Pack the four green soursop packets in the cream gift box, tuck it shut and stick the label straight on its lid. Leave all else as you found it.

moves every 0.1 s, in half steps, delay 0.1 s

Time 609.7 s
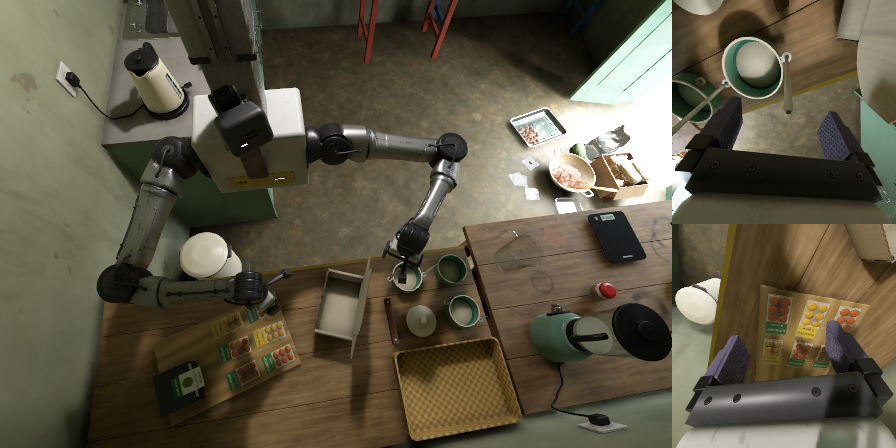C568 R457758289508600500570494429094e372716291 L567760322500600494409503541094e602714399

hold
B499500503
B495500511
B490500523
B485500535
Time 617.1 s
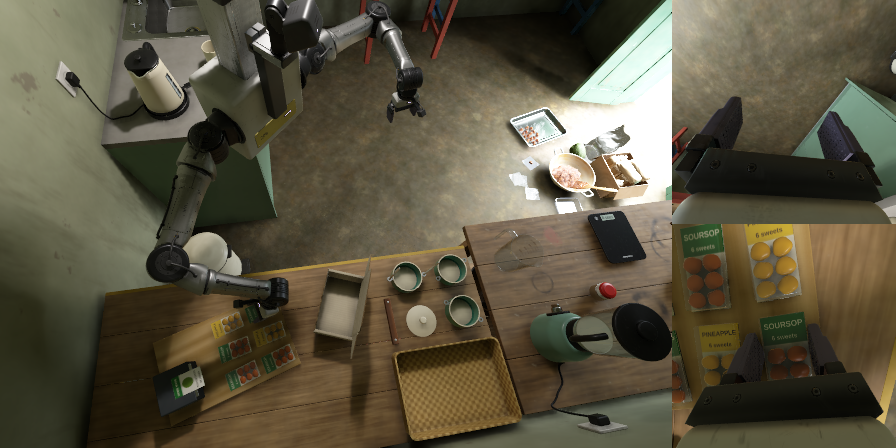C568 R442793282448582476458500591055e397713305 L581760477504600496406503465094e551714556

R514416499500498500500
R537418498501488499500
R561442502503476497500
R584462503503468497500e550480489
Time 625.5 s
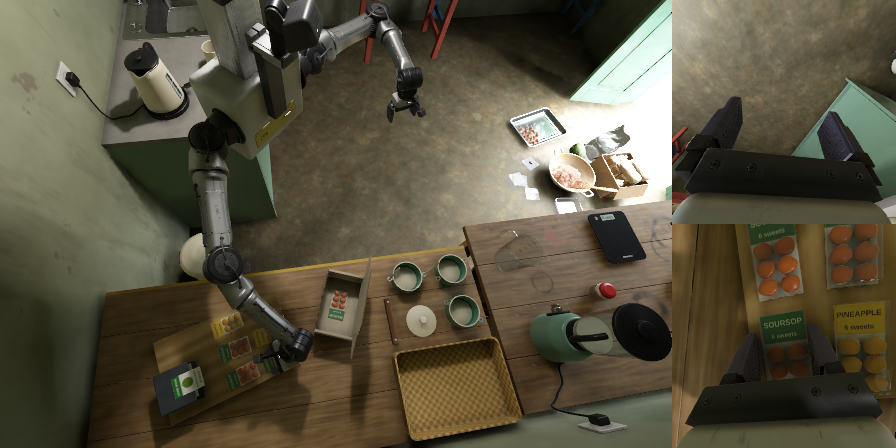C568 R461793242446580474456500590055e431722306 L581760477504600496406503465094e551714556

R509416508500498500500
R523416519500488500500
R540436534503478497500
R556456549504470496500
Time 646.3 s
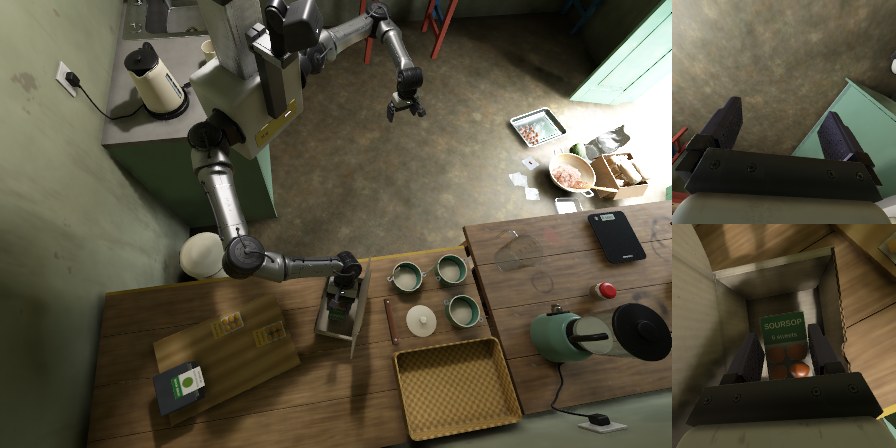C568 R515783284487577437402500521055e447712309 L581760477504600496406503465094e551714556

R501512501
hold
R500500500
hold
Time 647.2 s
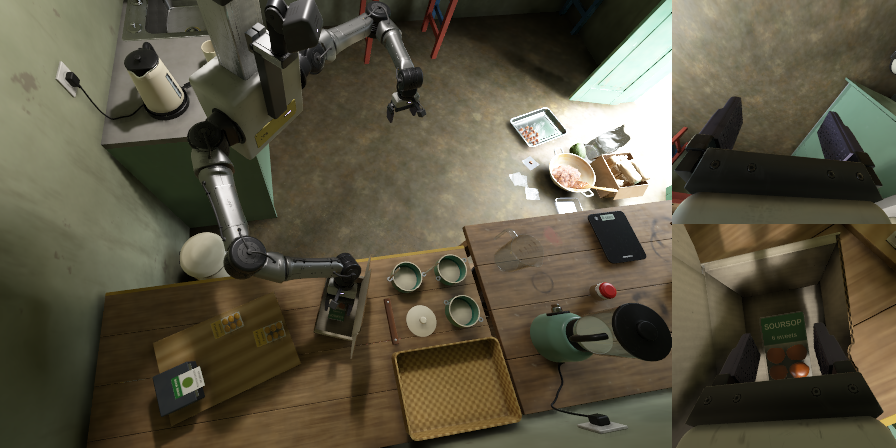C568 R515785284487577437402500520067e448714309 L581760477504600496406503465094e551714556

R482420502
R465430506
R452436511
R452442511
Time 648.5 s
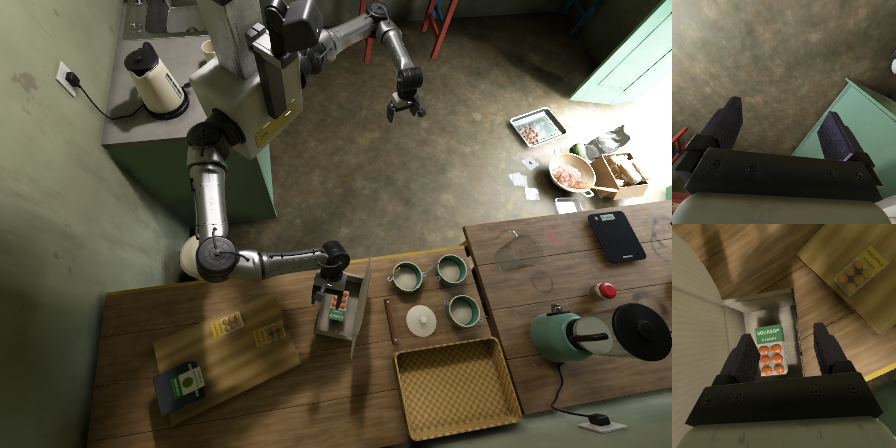C568 R505762286487577437402500520067e433702304 L581760477504600496406503465094e551714556

hold
hold
hold
R500498500 L500498500
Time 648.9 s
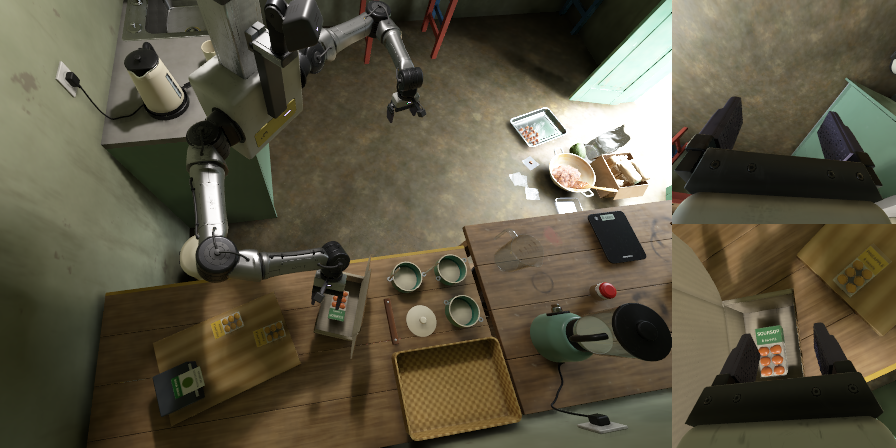C568 R505762286487577437402500521067e434701305 L581760477504600496406503465094e551713556

R500492500 L500492500
R500484500e501482501 L500484500e500488500
R500478500e501472501 L500478500e500476500
R501470501e501468501 L500472500e500468500
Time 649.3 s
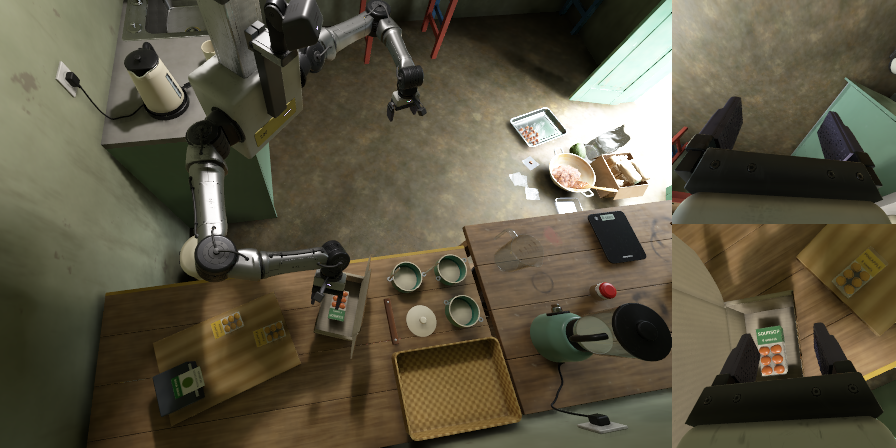C568 R504760286487577437402500521067e434700305 L581758477504600496406503465094e551712556

R500464500e500466500 L500464500e500466500
R500458500e500462500 L500456500e500464500
R500454500e499460499 L500454500e500462500
R500454500e500458500 L500454500e500458500
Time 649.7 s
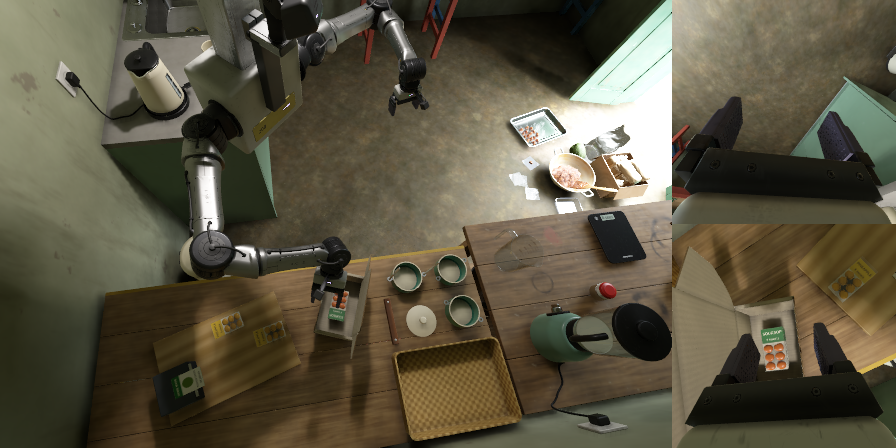C568 R505751286487577437402500520067e434692305 L581749477504600496406503465094e551705556

R500456500e500456500 L500456500e500456500
R500456500e500456500 L500456500e500456500
R500458500e500458500 L500458500e500456500
R500460500e500458500 L500460500e500456500
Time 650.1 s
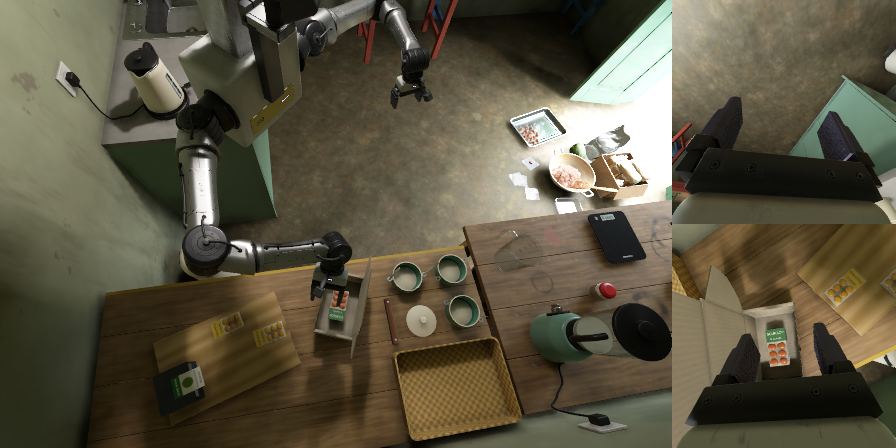C568 R505742286487577437402500520067e433682304 L581740477504600496406503465094e551695556

R500458500e500456500 L500460500e500456500
R500454500e500454500 L500454500e500456500
R500456500e500456500 L500456500e500458500
R500458500e500458500 L500458500e500458500
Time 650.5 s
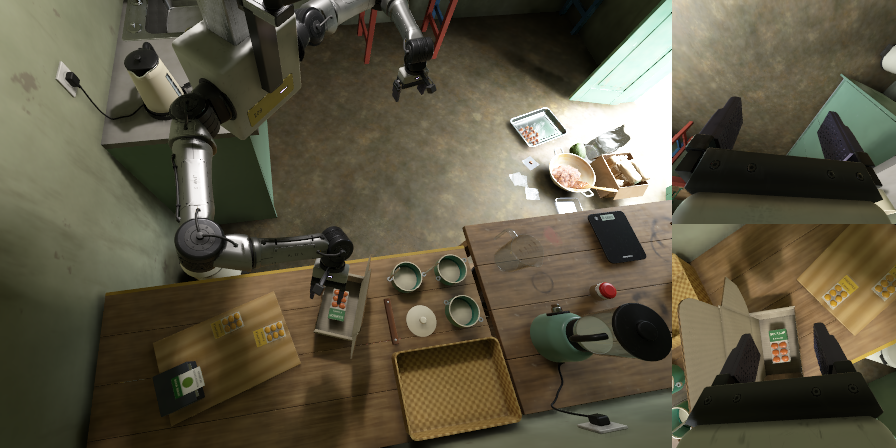C568 R505732286487577437402500520067e433673304 L581729477504600496406503465094e551686556

R500460500e500460500 L500460500e500458500
R500458500e500458500 L500458500e500458500
R500458500e500458500 L500458500e500458500
R500456500e500458500 L500458500e500458500
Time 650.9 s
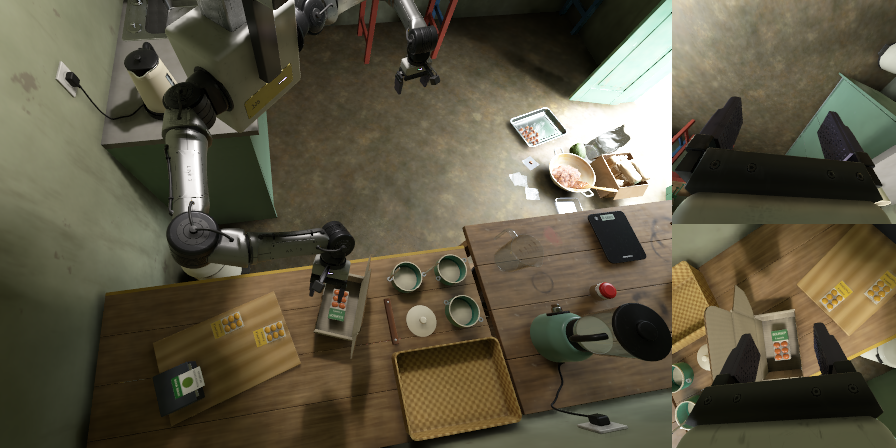C568 R505724286487577437402500520067e433664304 L581721477504600496406503465094e551676556

R500458500e500458500 L500458500e500458500
R500458500e500458500 L500456500e500458500
R500460500e500458500 L500460500e500458500
R500458500e500458500 L500458500e500458500
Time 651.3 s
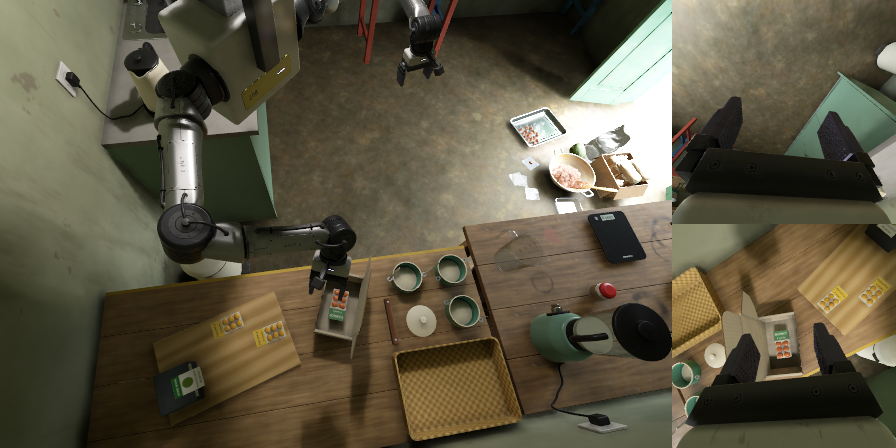C568 R505713286487577437402500520067e433654304 L581711477504600496406503465094e551667556

R500460500e500460500 L500460500e500458500
R500460500e500458500 L500460500e500458500
R500458500e500458500 L500458500e500458500
R500458500e500458500 L500458500e500458500
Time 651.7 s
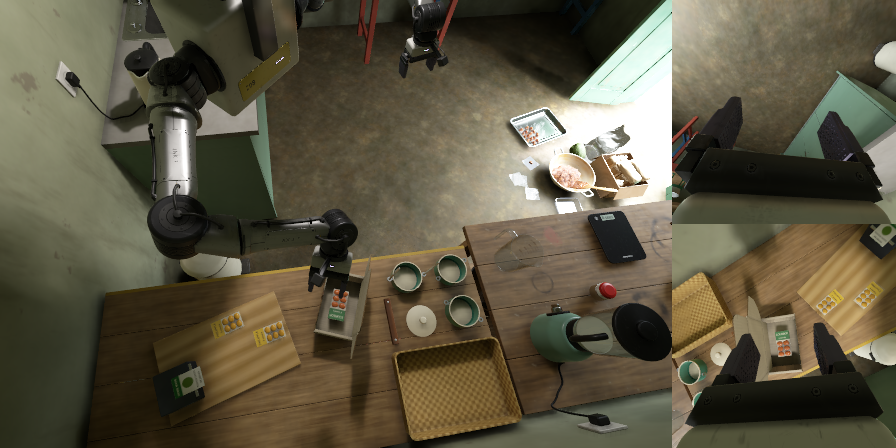C568 R504704286487577437402500520067e433645304 L581702477504600496406503465094e551658556

R500458500e500458500 L500456500e500458500
R500458500e500458500 L500460500e500460500
R500458500e500460500 L500460500e500460500
R500460500e500460500 L500460500e500460500
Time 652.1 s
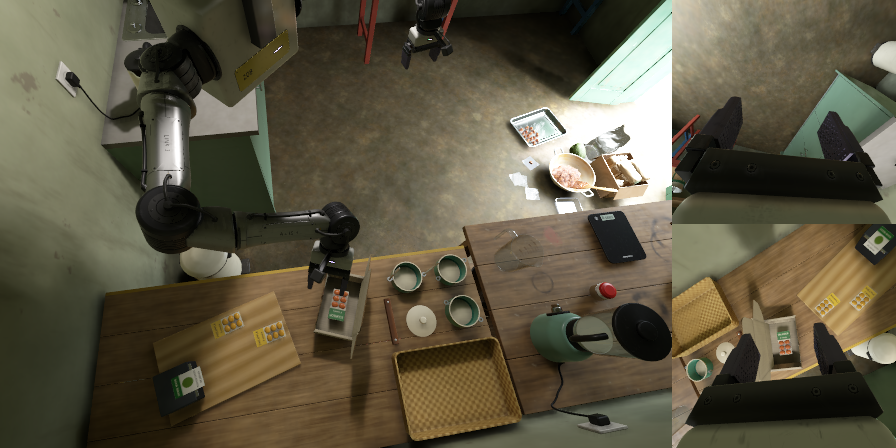C568 R505695286487577437402500520067e433636304 L581693477504600496406503465094e551649556

R500460500e500460500 L501460501e500460500
R500464500e500462500 L500464500e500462500
R500464500e500462500 L500462500e500462500
R500464500e500462500 L500462500e500462500
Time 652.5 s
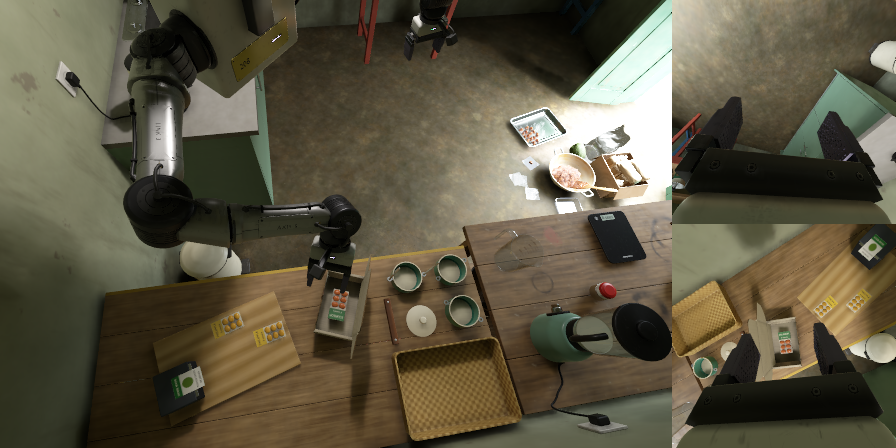C568 R505686286487577437402500520067e433627304 L581684477504600496406503465094e551640556

R500468500e501464501 L500468500e499462501
R500476500e503468500 L500476500e500466500
R500484500e503478500 L500484500e500476500
R500490500 L500490500
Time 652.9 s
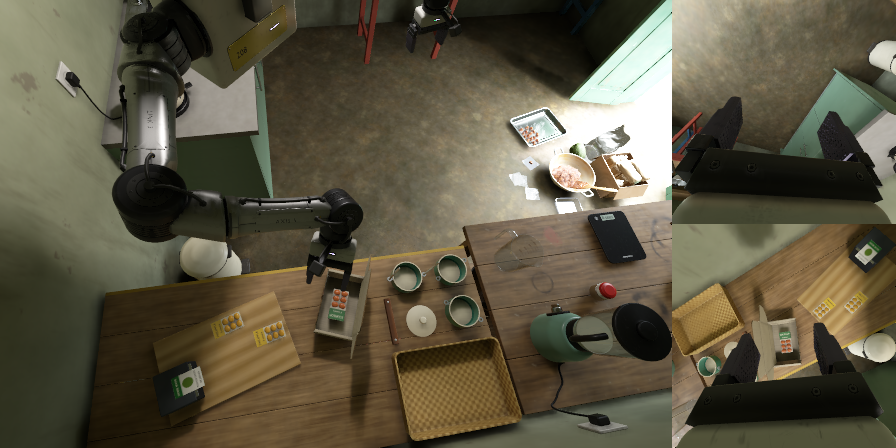C568 R505680286487577437402500521067e434619305 L581678477504600496406503465094e551632556

hold
hold
hold
hold
L500500500
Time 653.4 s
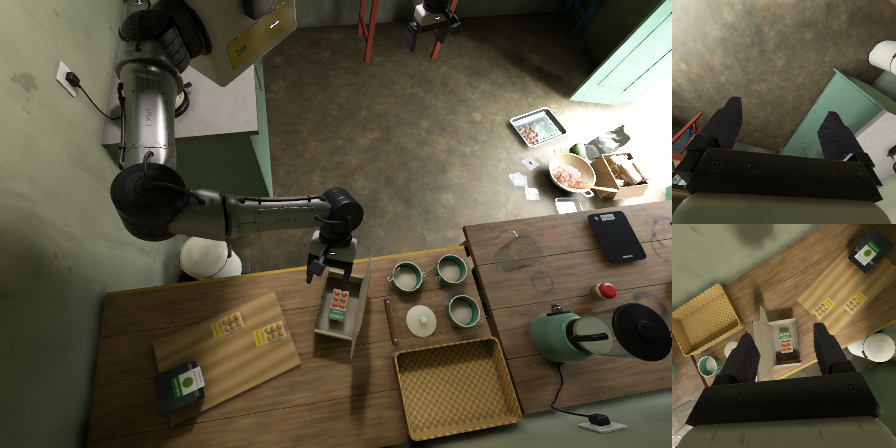C568 R505680286487577437402500520067e434618305 L581677477504600496406503465094e551631556

B502498502
B506495507
B511489516
B517482525
B523477533
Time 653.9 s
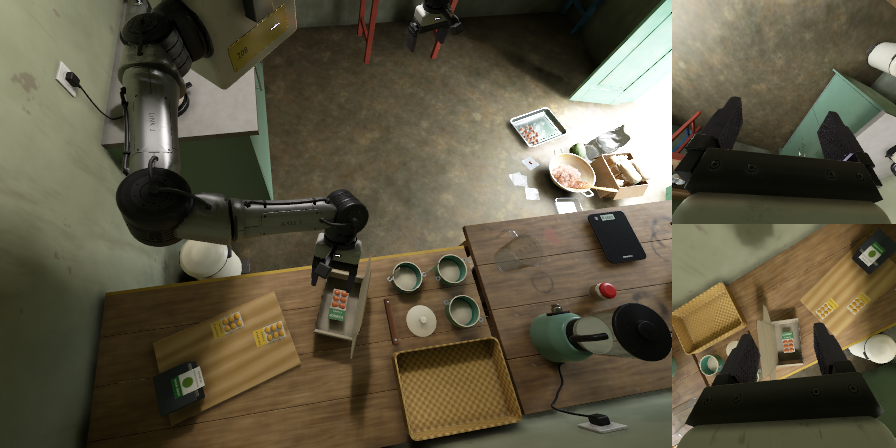C568 R509680284488577437402500518067e437618301 L581677477505600496407503463094e549631555

B527471539
B531464546
B535458552
B536453557
